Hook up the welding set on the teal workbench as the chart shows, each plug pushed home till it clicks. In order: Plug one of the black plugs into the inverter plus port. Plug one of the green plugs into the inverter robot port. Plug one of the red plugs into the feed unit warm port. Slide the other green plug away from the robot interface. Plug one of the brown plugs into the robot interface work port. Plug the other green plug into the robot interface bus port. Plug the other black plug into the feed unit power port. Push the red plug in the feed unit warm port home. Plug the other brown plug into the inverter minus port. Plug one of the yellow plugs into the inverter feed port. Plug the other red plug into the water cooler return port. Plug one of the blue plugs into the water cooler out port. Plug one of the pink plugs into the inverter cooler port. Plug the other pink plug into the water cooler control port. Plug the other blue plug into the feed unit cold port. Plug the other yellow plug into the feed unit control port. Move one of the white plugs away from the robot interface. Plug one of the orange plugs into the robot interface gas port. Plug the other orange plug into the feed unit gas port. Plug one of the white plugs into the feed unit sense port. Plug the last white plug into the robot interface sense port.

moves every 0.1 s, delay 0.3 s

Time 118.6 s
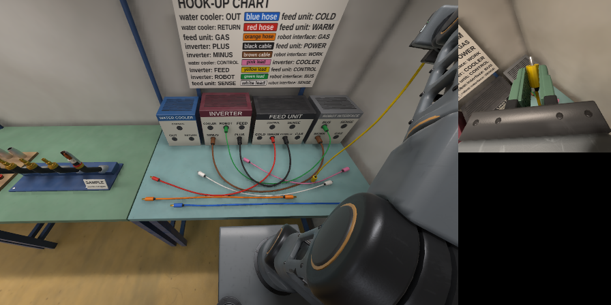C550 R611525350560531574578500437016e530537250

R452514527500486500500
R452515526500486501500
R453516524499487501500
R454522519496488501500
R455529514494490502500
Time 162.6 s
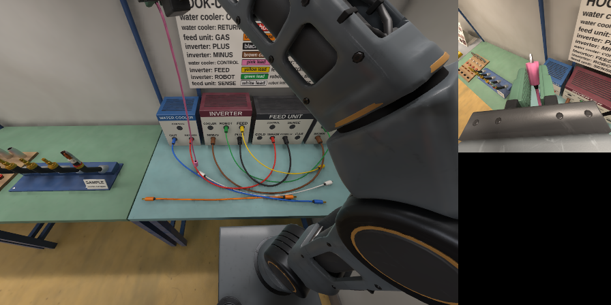C550 R460507351439531573577500564016e541535260

R451510488500492500500
R455511489500492500500
R460511490500493500500
R465509490500495500500
R469507491500496501500
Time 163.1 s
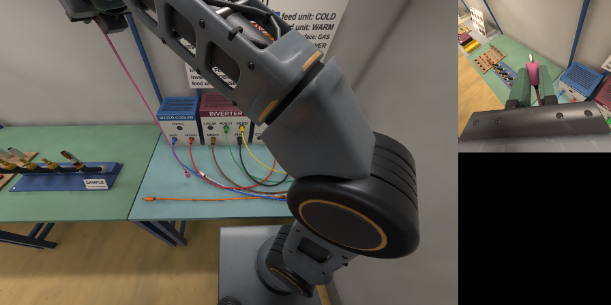C550 R432512344428531562565500576016e530536269

R473507492500496501500
R478506494500496500500
R484505495
R487504496500498500500
hold
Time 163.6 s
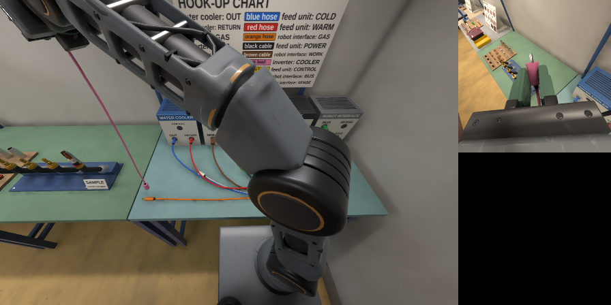C550 R414517339422531555558500582016e520539273

R498500500
hold
hold
hold
hold
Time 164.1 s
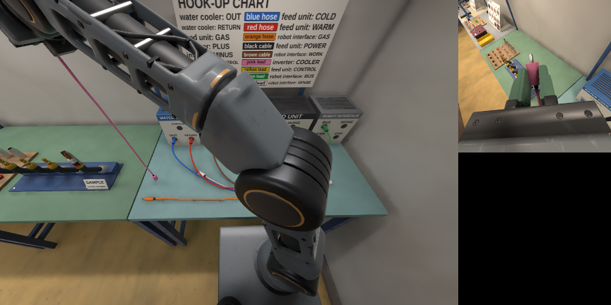C550 R409518338421531553556500583016e516540275

hold
R504511501
R509522502
R519527503500502500500
R529527505500503500500
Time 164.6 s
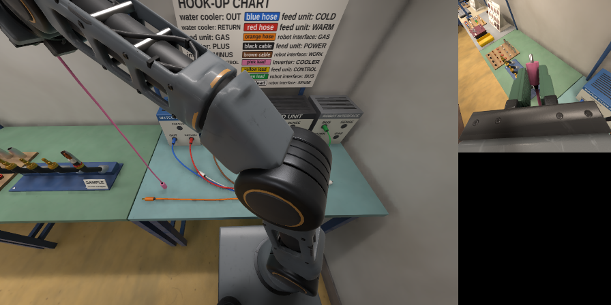C550 R410518338421531553556500583016e516540275

R540523507500505500500
R547519509500506499500
R549518510500507499500
R549519510499507499500
R547524508497508497500
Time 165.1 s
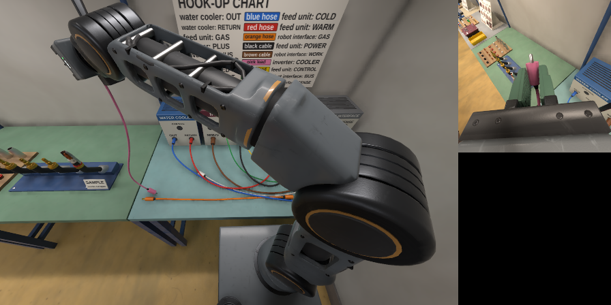C550 R425532340424530557560500580016e531536267

R545528507496510496500
R542534506494512494500
R539538504492512493500
R534541502491513492500
R529542501490513492500
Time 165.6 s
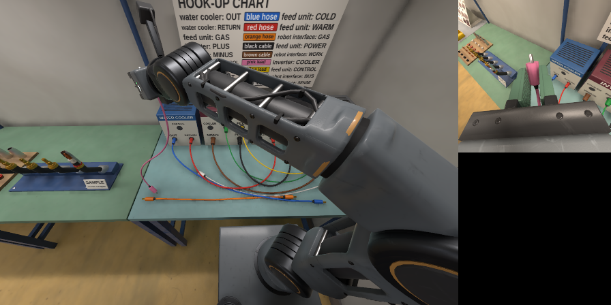C550 R451545345435536567572500570016e546536256

R526543501489513492500
R523541501488513493500
R520540503488513494500
R517539506488513494500
R514539510488513494500
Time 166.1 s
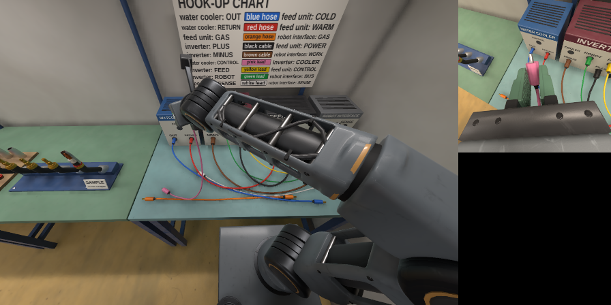C550 R468568345458556571586500551016e551537251

R511537514488513495500
R507536519488513496500
R503534523488513497500
R499533527488513498500
R497533530488512498500
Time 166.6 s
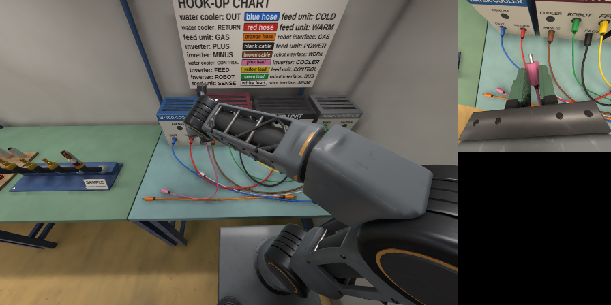C550 R476589351482575564596500528016e544536257

R497537531488511499500
R497539531490509500500
R498541529492505500500
R499541526494502500500
R500531523497500500500
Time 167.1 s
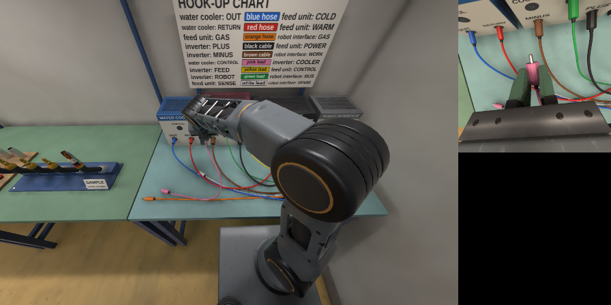C550 R476609366498588547600500505016e528538277

R499519519499500500500
R499508511
hold
hold
hold
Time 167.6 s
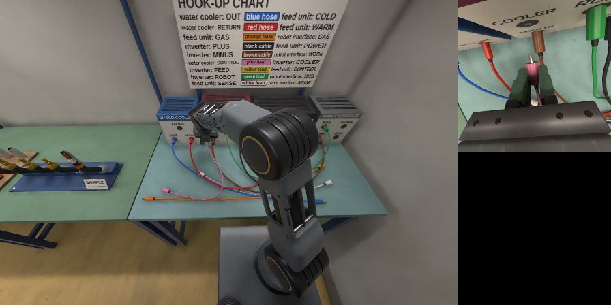C550 R475626379500592539600500501016e518545293

hold
hold
R501498506
R502497512
R503497514
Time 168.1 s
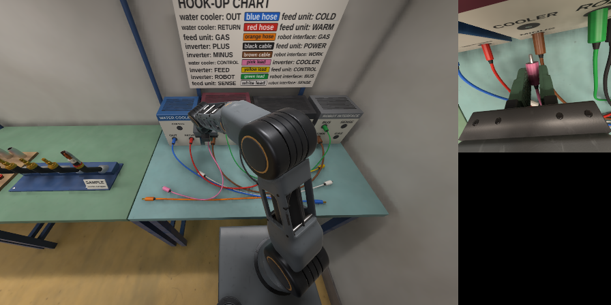C550 R475626379500592539600500502016e518546294

R503498512
R501499509
R500501508
R500501507
R500501507
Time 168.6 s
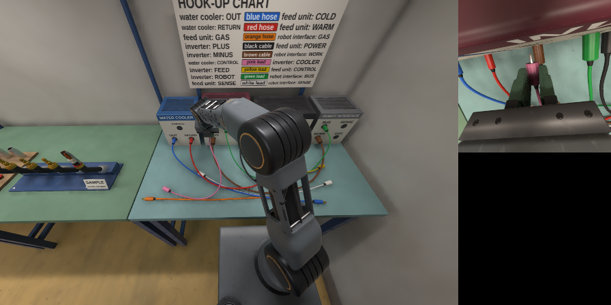C550 R476625385499592539600500502016e518547297

R500500508
R500500510
R500500512
R500500513
R499500512
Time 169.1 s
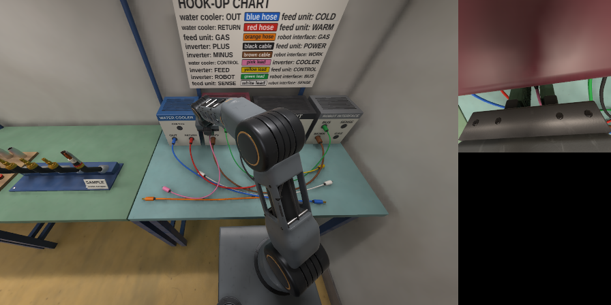C550 R476625389500592539600500502016e517549300

hold
R499500509
hold
R499500508
R499500503
R500500497502500501514
R500500496
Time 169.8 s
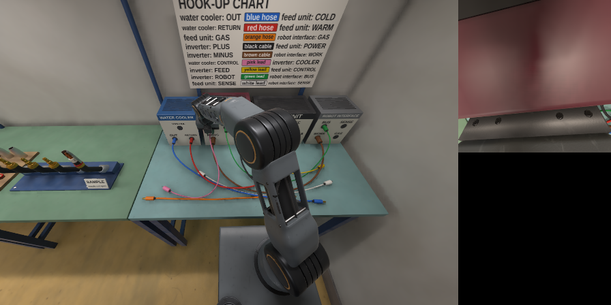C550 R476625391500593538600499501016e516551303

hold
hold
R500499497
R499499499
R499498499
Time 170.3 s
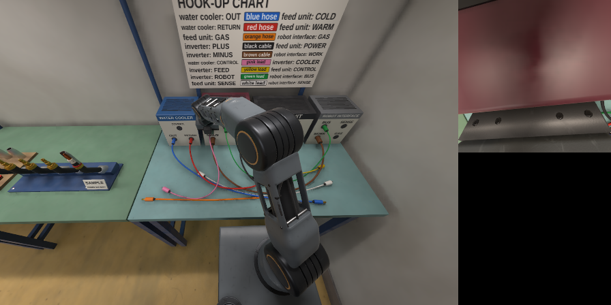C550 R476626389499592539600500502021e517550301

R499488495500499500500
R497480490500497500496
R488488479500491500500
R479501469500485499500
R474509462500482499500
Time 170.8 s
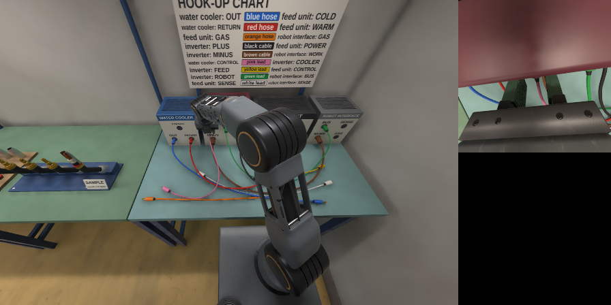C550 R475622388499592539600500503030e517549299

R473511460500481500500
R474513459499481500500
R474514458499481500500
R474515457500482500500
R474516456500482500500
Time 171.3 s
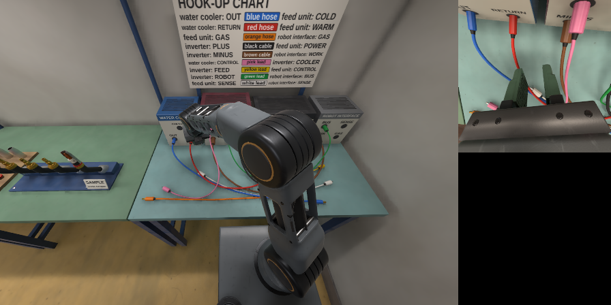C550 R463624369488592538595499532026e518544290

R473517456499481501500
R473518456499481501500
R474519459500482500500
R474521462500481500500
R474523469499481500500
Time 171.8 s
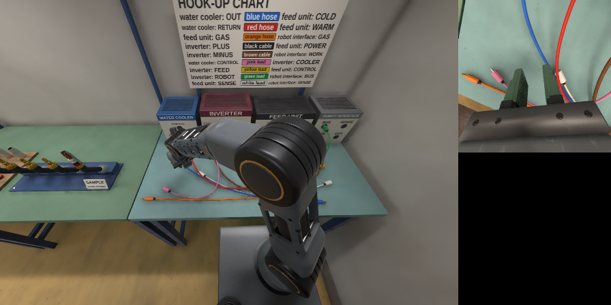C550 R448632345475592531577500563026e516542283

R475522478499482500500
R479518487500485500500
R485513494500489500500
R492507498
hold
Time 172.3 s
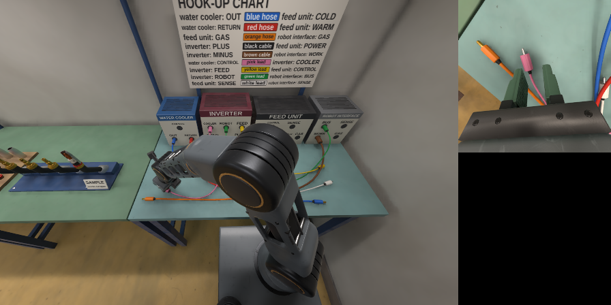C550 R435644328467592520551499586026e509544282

hold
hold
R500507500500499501500
R500515499
R500516500500500501500
R500513500
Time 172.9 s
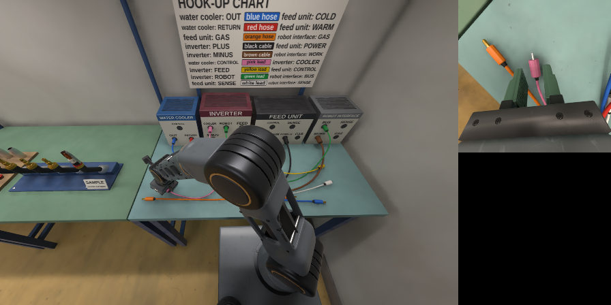C550 R432647327466592518545499589026e505547283

R500512500
R500510500
R500506500
hold
R500501500
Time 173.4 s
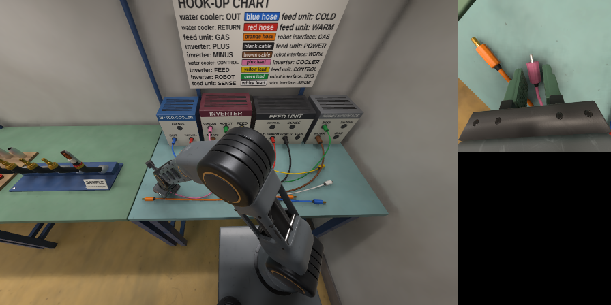C550 R432654327464592518545500590026e502549285

R500501500500500500474
hold
hold
hold
hold
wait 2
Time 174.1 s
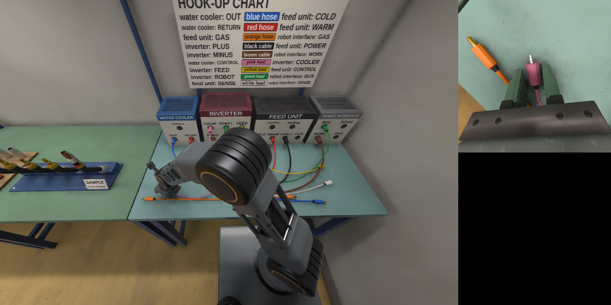C550 R432655327464592518545500590022e501550286

hold
R501495499
R502484497
R503472503500504500500
R503466514500510500500
R503465523500514499500
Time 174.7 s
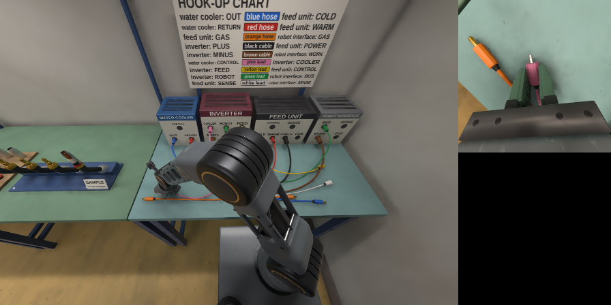C550 R432654326464592518545500590016e502549285

R503466528500516499500
R502469529500517500500
R503475529500518500500
R503481528500518500500
R503485528500517500500
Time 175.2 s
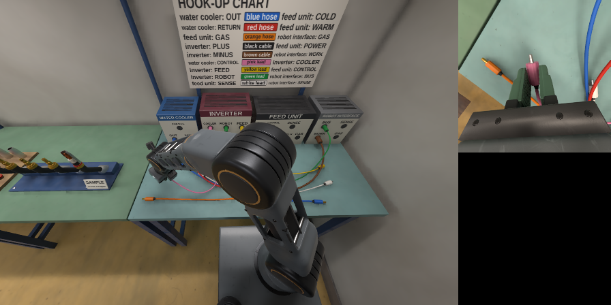C550 R433636336469592525563500577016e508545283

R502488528500517500500
R502490528500517500500
R503494527500517500500
R503496526500517500500
R503496527500518500500
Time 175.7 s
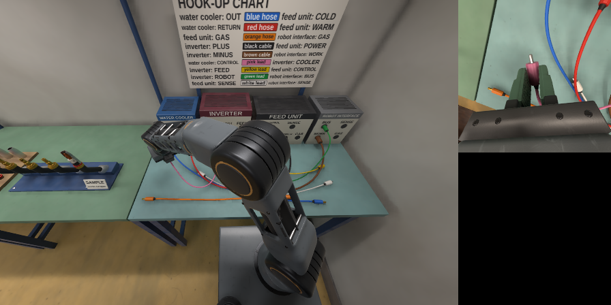C550 R435626352480592533585500552016e507547287

R503498526500517500500
R503500526501517500500
R503501526501517500500
R503502524500514500500
R502503523500509500500
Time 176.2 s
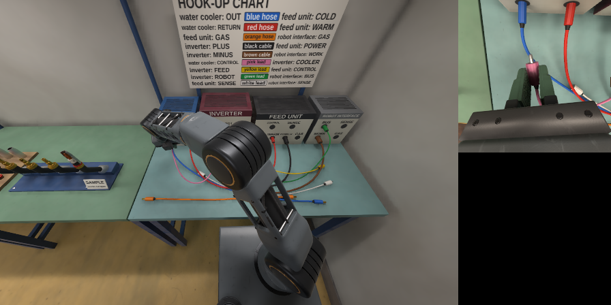C550 R436625367492592538598500521016e502553294

R500503517500505500500
R500502507
hold
hold
hold
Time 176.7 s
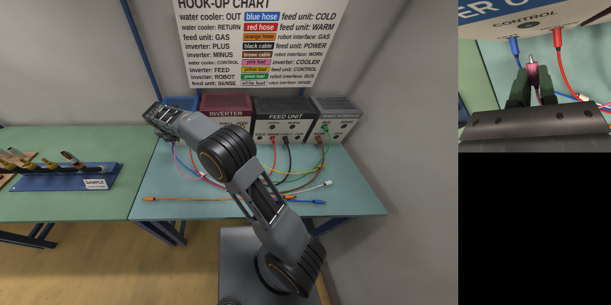C550 R437626378499592539600500502016e498561301

hold
hold
R501498506
R502496513500501500500
R503497515
R503498513501501500500
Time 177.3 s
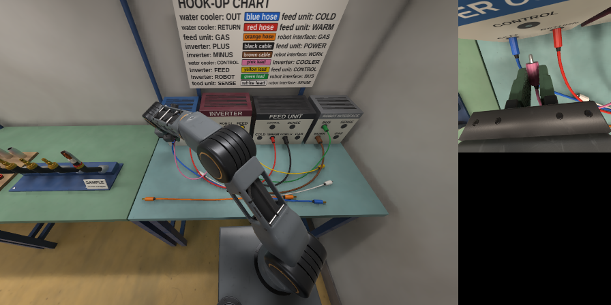C550 R437626378499592539600500502016e498561302

R501499510
R500501507
R500502507
R500500507
R500500508
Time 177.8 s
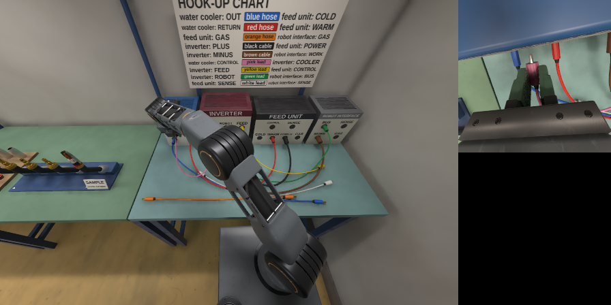C550 R438625385500592540600500501016e497564305

R500499510
R500499513
R500500514
R500500512
hold
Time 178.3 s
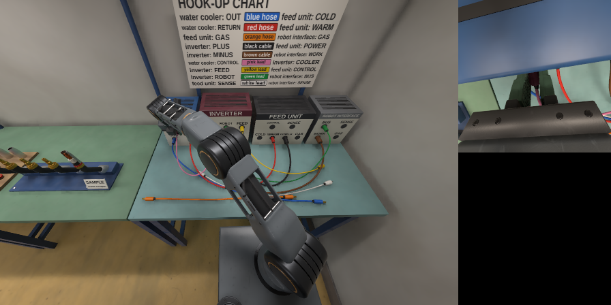C550 R438625389500592539600500501016e496568308

R500500509
hold
R500500508
R500500503
R500500498502500501515
R501499497501500500514
R501499497
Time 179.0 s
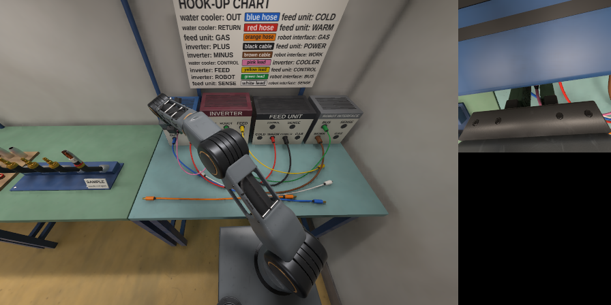C550 R438625390500592538600499501016e495570310

R501499498
R499500499
R498501499
R499498499
R501488497
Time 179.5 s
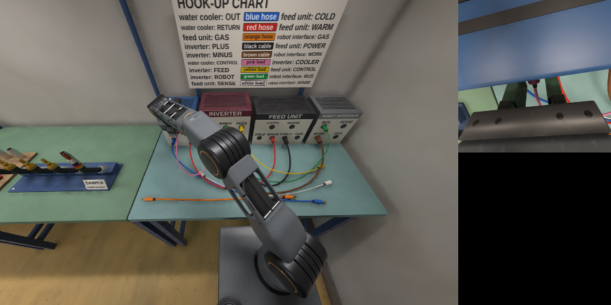C550 R438625389500592539600500501031e496568308

R507479493500502500500
R523484486500508500500
R540494481500514500503
R549500479500517500500
R551504477500518500500
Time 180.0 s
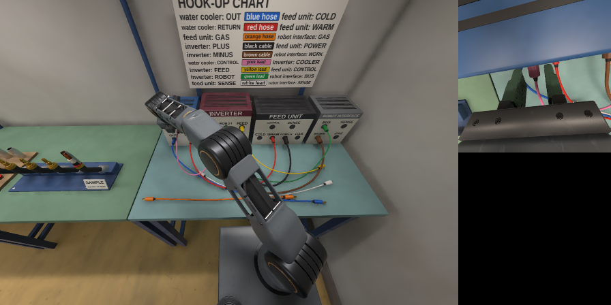C550 R439620387500592540600500500030e497565306

R550506477500518500500
R550506478499518500500
R549507479499517500500
R549508479500517499500
R549508478500518499500
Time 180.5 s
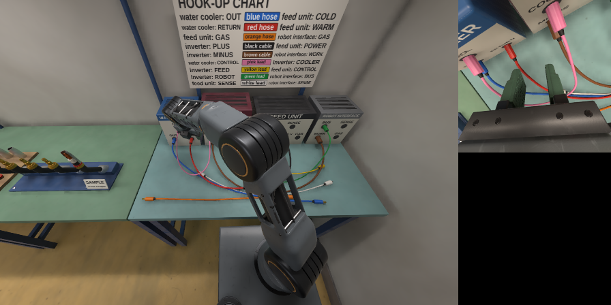C550 R464620375512592538595500470033e511549295

R550508478499518500500
R550508479499517500500
R550509479500517500500
R550509478500518500500
R549509478499518499500
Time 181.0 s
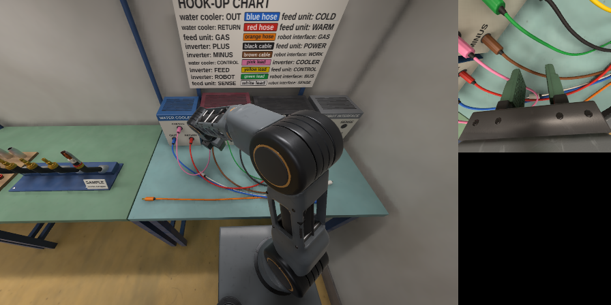C550 R491624364523592532580501441033e523541285

R549509478499518499500
R549509479500517500500
R549508479500517500500
R549508479500517499500
R549509479500517499500
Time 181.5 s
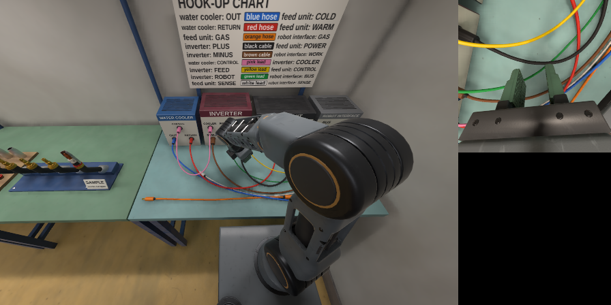C550 R518629351532592522557500417033e533537276

R549509478499518500500
R549508478499518500500
R549509479500517499500
R549510480500517499500
R549511480500518500500
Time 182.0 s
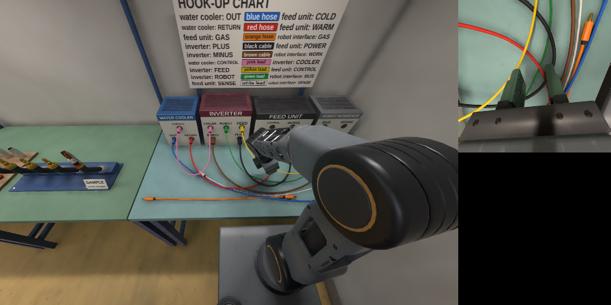C550 R545634340537592511527500404033e538536268

R548512479500517500500
R547512477500517499500
R546513476500517499500
R543514476500517499500
R532512476499513499500
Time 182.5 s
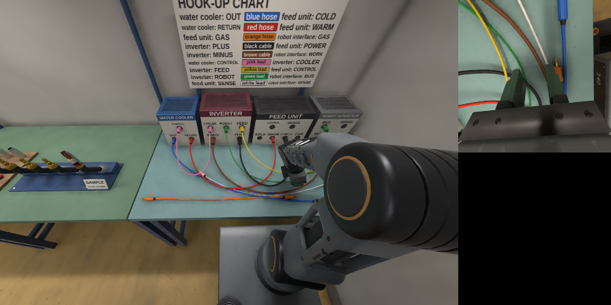C550 R571640328538592498494500400033e541535268

R519507478499509499500
R509503487
hold
hold
R500500500
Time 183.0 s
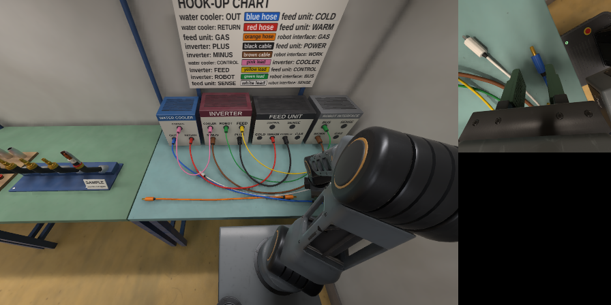C550 R590646315537592488468500405033e545536271

R500501500
R500508499501501501500
R499514499501501502500
R499515499
R499513499500500501500
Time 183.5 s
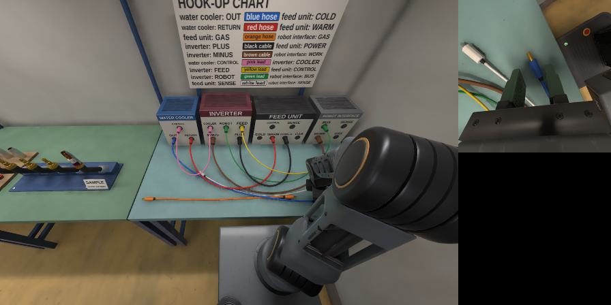C550 R591647314537592487467500405033e545536272

R499512499
R500511500
hold
hold
R500501500500500500466
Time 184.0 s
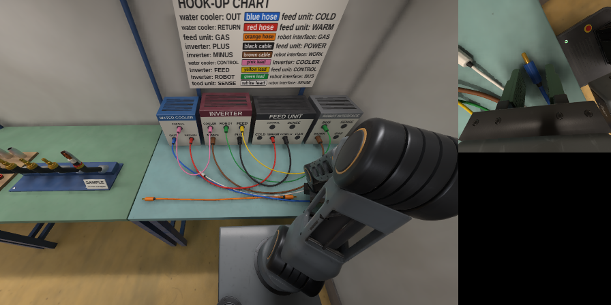C550 R590654313535593488466500406033e549537277

hold
hold
hold
hold
hold
hold
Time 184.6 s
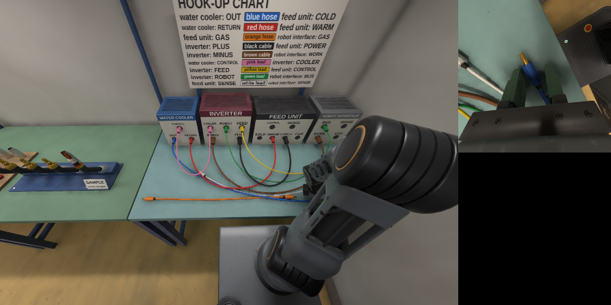C550 R590655313534593487466500406026e549538279

hold
R500494500
R499482501500499500500
R497476508500495500500
R497480522500488499500
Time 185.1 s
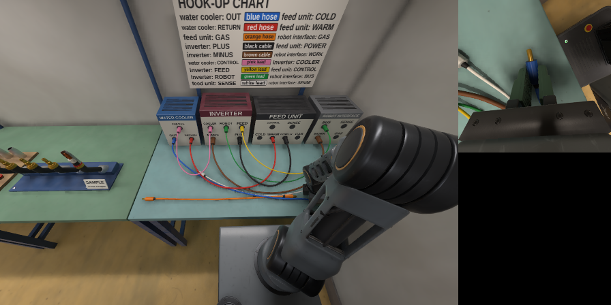C550 R590655313535593487466500406014e549538279

R496487528500483499500
R491491522500482500500
R488491517500481500500
R488492516500481500500
R488493517500481500500
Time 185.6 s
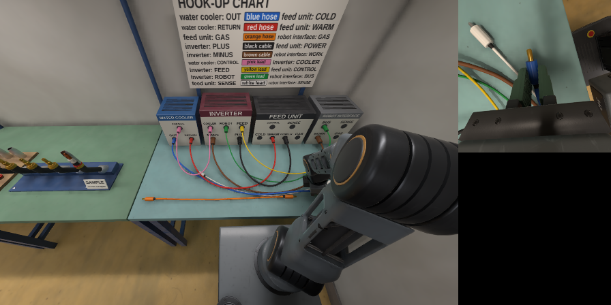C550 R588646321537593493482500402014e545536273

R487493516501482499500
R487493515501482499500
R486494515500481500500
R485494516500481500500
R484494515500481500500
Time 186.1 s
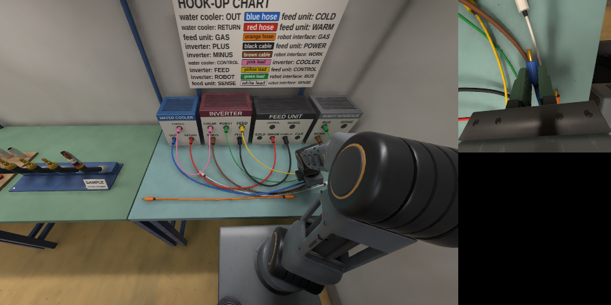C550 R582642330538592507518500402014e542536269

R483495515500481500500
R483497516500481500500
R482497517500481500500
R482497517500481500500
R481498517501481500500
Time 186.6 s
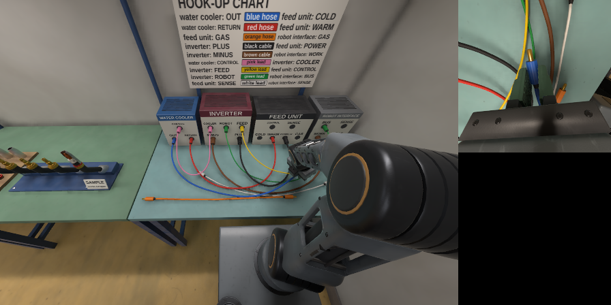C550 R573638338533592520552500415014e541535267

R479500518501482500500
R478500519500482500500
R478501521500481500500
R478502522500481501500
R478503524500481501500
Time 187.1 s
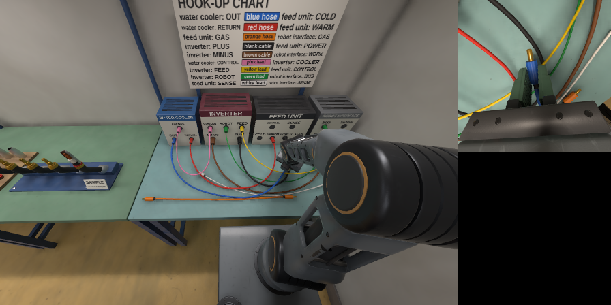C550 R563637348524592531579500438014e541536269

R478505525500481500500
R477506528500481500500
R476507532500481500500
R476509536500481500500
R480509535500484501500
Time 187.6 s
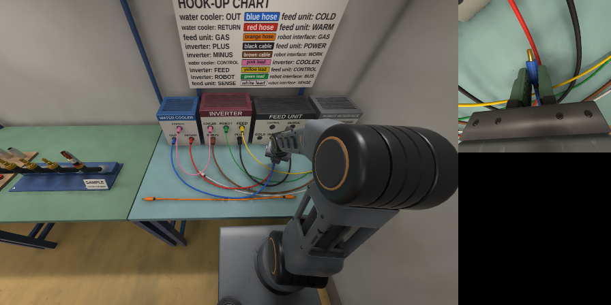C550 R551639361512592537596500471014e541537278

R487508531501490501500
R494506521501495500500
R498503509
hold
hold
